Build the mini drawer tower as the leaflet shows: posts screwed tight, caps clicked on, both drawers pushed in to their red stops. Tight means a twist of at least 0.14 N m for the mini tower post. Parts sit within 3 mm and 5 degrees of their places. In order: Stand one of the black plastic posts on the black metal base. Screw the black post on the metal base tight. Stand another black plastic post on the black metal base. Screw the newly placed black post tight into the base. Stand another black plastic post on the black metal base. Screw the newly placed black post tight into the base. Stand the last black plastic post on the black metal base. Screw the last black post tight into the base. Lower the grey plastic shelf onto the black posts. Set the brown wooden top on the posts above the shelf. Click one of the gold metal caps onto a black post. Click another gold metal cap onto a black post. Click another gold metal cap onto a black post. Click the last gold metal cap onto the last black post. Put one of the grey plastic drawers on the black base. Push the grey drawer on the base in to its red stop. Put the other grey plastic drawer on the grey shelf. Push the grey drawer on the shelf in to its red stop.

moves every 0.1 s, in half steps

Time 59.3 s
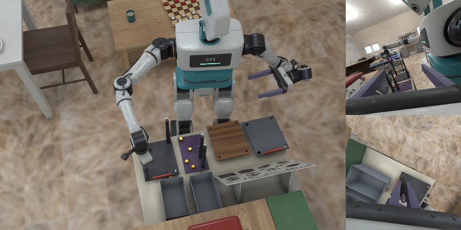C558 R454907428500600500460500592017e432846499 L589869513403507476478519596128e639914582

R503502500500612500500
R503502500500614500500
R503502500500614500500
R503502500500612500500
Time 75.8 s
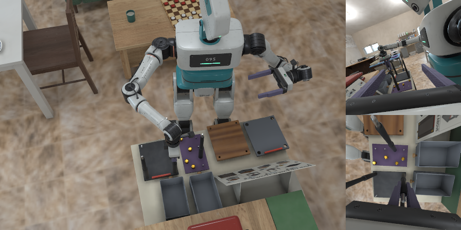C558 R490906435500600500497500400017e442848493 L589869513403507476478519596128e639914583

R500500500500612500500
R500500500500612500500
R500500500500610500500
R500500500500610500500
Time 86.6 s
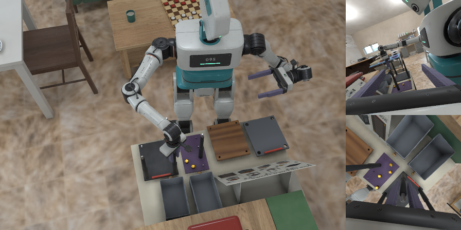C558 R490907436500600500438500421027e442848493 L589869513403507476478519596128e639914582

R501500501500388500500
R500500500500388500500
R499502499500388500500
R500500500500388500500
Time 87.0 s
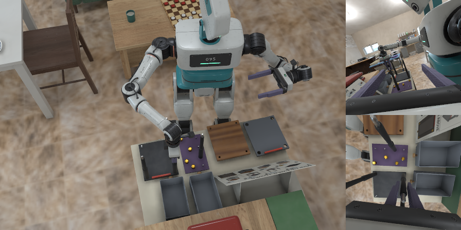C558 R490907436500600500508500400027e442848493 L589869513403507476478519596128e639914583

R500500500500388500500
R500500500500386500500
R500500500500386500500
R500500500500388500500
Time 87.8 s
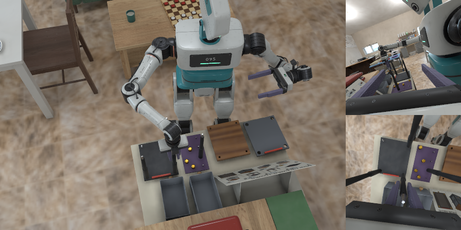C558 R490907436500600500595500530027e442848493 L589869513403507476478519596128e639914583

R499500499500458500500
hold
R500500500
hold
hold
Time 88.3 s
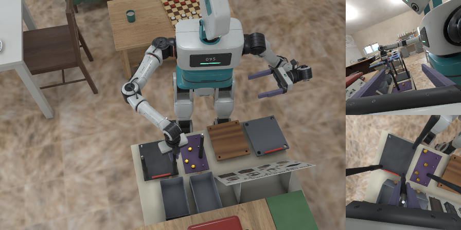C558 R490907436500600500592500540017e442848493 L589869513403507476478519596128e639914583

R500500500500526500500
R500500500500572500500
R500500500500602500500
R500500500500610500500
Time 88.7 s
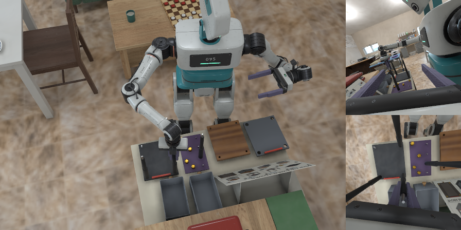C558 R490907436500600500599500485017e442849493 L589869513403507476478519596128e639914583

R500500500500612500500e501494499
R500500500500614500500 Le504504496
R499500501500614500500
R499500501500612500500e499498501
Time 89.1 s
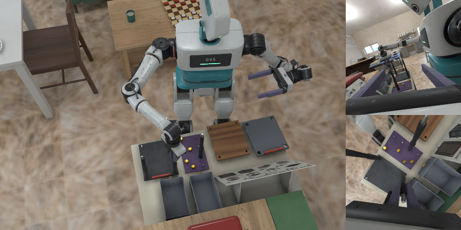C558 R490907436500600500553500415017e442849493 L589869513403507476478519596128e639915582

R499500501500612500500
R499500501500614500500
R499500501501614499500
R499500501501612499500
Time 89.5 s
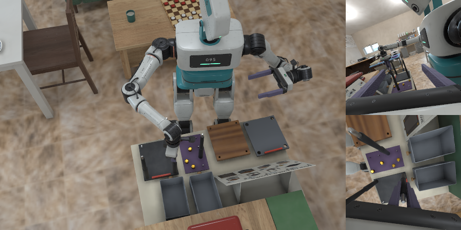C558 R490907435500600500470500405017e442848493 L589869513403507476478519596128e639915582

R499500501500612500500
R499500501500614500500
R499500501500614500500
R499500501500612500500e499494501
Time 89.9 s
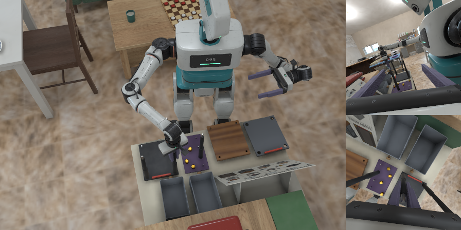C558 R490907435500600500408500460017e442848493 L589869513403507476478519596128e639915582

R499500501500612500500
R499500501500614500500
R499500501500614500500
R500500503500612500500
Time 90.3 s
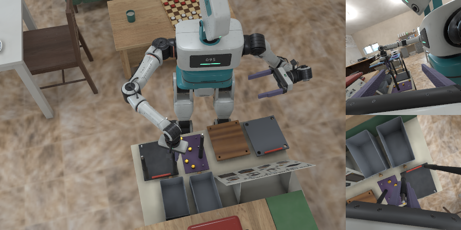C558 R490907435500600500410500544017e442848493 L589869513403507476478519596128e639915582

R501500501500612500500
R500500500500614500500
R500500500500614500500
R500500500500612500500
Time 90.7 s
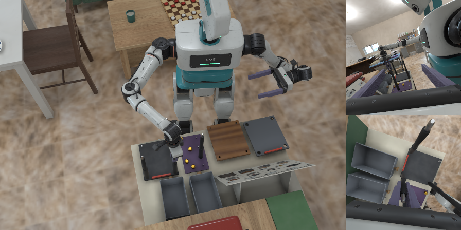C558 R490907435500600500464500593017e442848493 L589869513403507476478519596128e639915582

R500500500500612500500
R500500500500612500500
R500500500500588500500
R500500500500542500500
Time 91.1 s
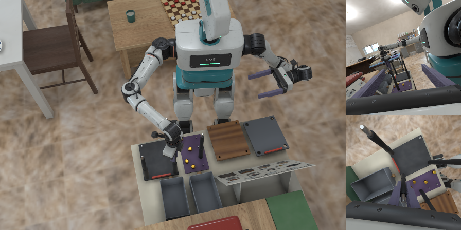C558 R490907436500600500543500590017e442848493 L589869513403507476478519596128e639915582

hold
hold
R500500500500500500510
hold
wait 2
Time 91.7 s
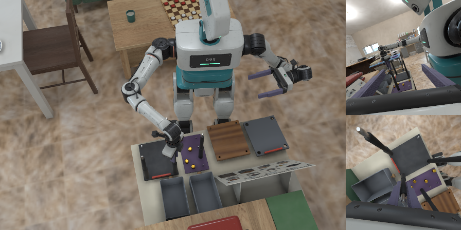C558 R490907436500600500544500590020e442848493 L589869513403507476478519596128e639915582

hold
hold
R500500500500492500500
R500500500500456500500e500494500
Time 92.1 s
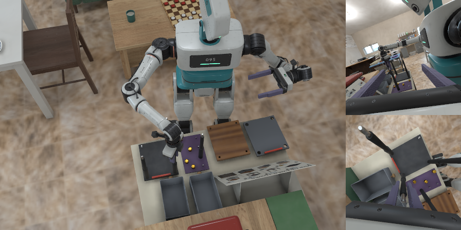C558 R490907436500600500538500592027e442848493 L589869513403507476478519596128e639915582

R500500500500416500500
R500500500500398500500
R500502500500394500500
R500500500500394500500
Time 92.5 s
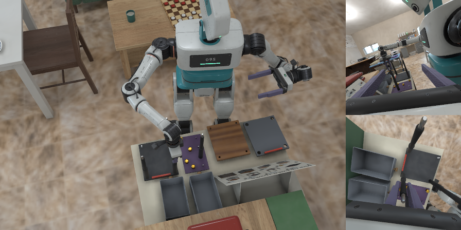C558 R490907436500600500463500593027e442848493 L589869513403507476478519596128e639914582

R500500500500394500500
R500500500499394499500
R500500500499394499500
R500498500500396500500
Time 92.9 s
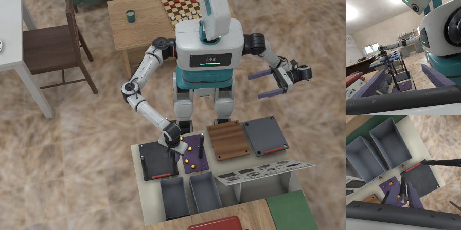C558 R490907436501600500408500538027e442848493 L589869513403507476478519596128e639914582

R500500500500396500500
R500500500500394500500
R500500500500394500500
R500500500499394499500
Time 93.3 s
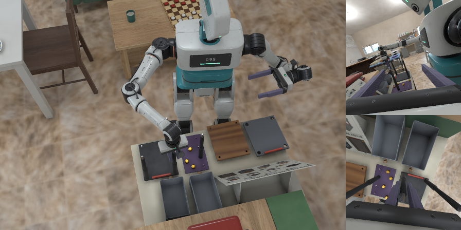C558 R490907436500600500408500460027e442848493 L589869513403507476478519596128e639914582

R500500500499394499500
R500500500500394500500
R501500501500402500473
R501500501500440500500
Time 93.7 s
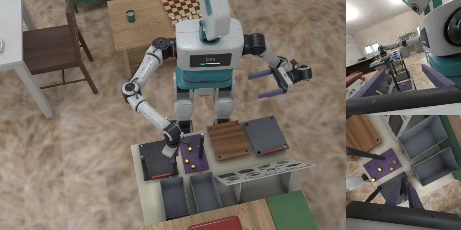C558 R490907436500600500459500409027e442848493 L589869513403507476478519596128e639914582

R499500501500480500500
hold
R500500500500500500500
hold
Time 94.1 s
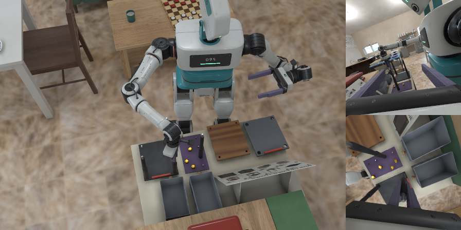C558 R490907436500600500463500407017e442848493 L589869513403507476478519596128e639914582

R500500500500508500500
R500502500500544500500
R500502500500584500500e500494500
R500502500500602500500
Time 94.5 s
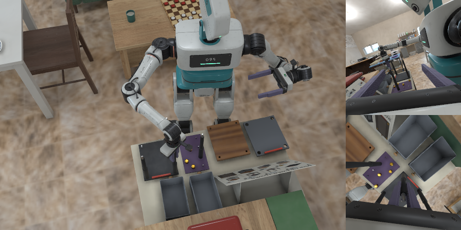C558 R490907436500600500427500431017e442848493 L589869513403507476478519596128e639914582

R500502500500606500500
R500502500500606500500
R500502500500606500500
R500502500500606500500
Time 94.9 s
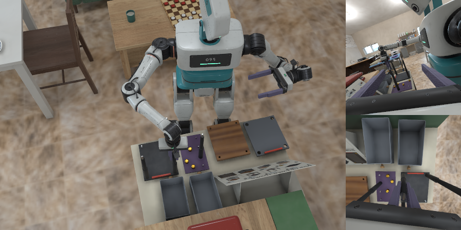C558 R490907436500600500400500505017e442848493 L589869513403507476478519596128e639915582

R500502500500606500500
R499502499501606499500
R499502499501606499500
R500502500500606500500
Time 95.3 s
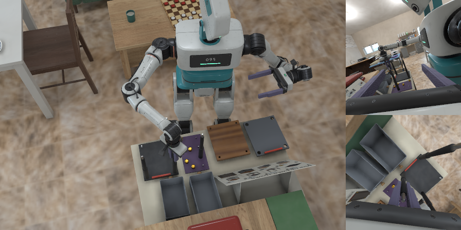C558 R490907436500600500434500575018e442848493 L589869513403507476478519596128e639915582

R500502500500606500500
R500502500501606499500
R497502500500608497500e496496501
R497500500500608500500
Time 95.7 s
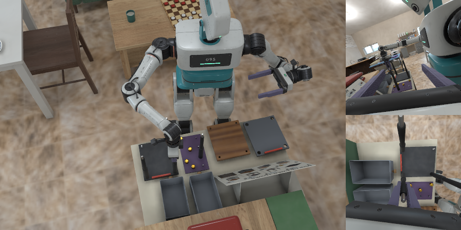C558 R490907436501600500508500600018e442848493 L589869513403507476478519596128e639914582

R499500501500600500500
R500500500500564500500
hold
hold
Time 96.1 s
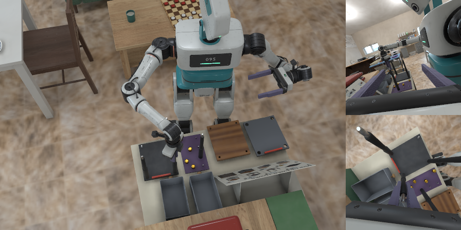C558 R490907436500600500544500590017e442847493 L589869513403507476478519596128e639914582

hold
R500500500500502500523
hold
hold
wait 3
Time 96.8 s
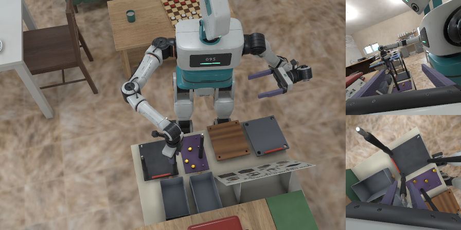C558 R490907436500600500545500589040e442847493 L589869513403507476478519596128e639914582

R500490500
R500472500
R500446500
R501420501
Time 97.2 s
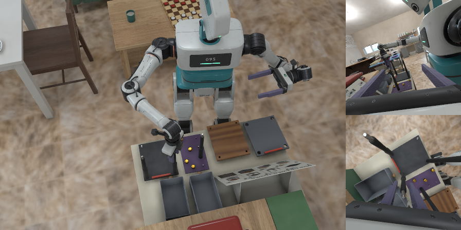C558 R490901436500600500545500589040e442845493 L589869513403507476478519596128e639914582

R504402502500492500500
R510398505500478500500e521440503
R518420511500454500500e520444504
R527462518499422501500e514470501
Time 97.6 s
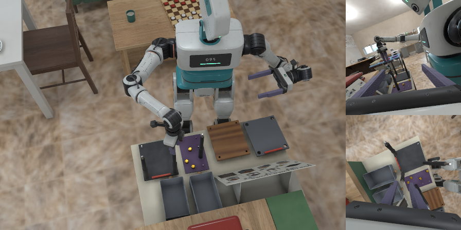C558 R492881437501600499527500596040e446833494 L589869513403507476478519596128e639914582

R536494522501404501500
R537502523501398501500
R540500523500396500500e509496498
R538500525499398499500e506488500
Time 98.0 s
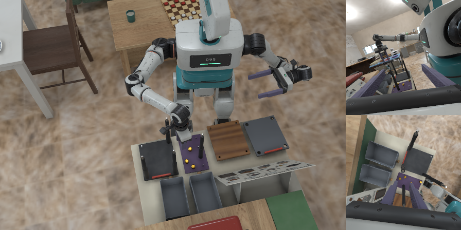C558 R500880442500600500453500588040e448832493 L589869513403507476478519596128e639914582

R537500523500398500500e510492499
R537502523500398500500e514498495
R540502523500396500500
R537500523500396500500
